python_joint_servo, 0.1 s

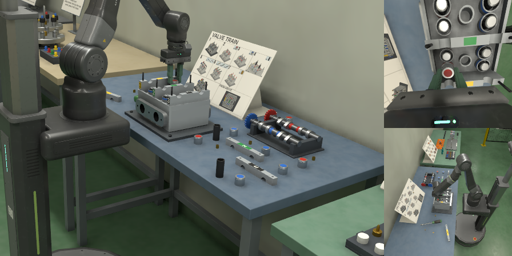R joints -16 31 104 0 45 107, 459 45 143, 0 0 -100, -100 2 0, 29. Torso joints 545. Base. Camera -646 -1530 695, 57 74 -36, 81 -59 5
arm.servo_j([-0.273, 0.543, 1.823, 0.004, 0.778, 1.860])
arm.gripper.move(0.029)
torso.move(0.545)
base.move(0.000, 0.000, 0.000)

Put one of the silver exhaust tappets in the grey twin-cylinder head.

arm.servo_j([-0.272, 0.547, 1.828, 0.004, 0.769, 1.859])
arm.gripper.move(0.000)
